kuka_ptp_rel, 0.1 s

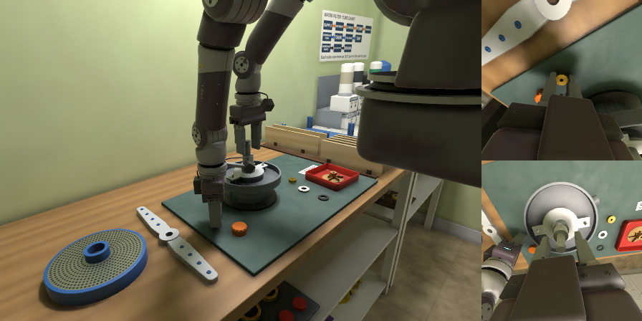R joints -24 53 19 69 -1 37 24, 508 3 1033, 1 -1 -100, 1 -100 1, 50. L joints -3 59 36 69 0 16 53, 459 169 894, 0 0 -100, 76 -65 0, 23. Torso joints 917. Base. Camera -6 497 1266, 69 -62 -36, -68 -74 -3

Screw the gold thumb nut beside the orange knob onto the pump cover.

R: PTP_REL {A1 0.54, A2 -2.23, A3 0.12, A4 1.58, A5 0.04, A6 0.42, A7 -3.83}
R: GRIP(35.5)
L: GRIP(13.2)
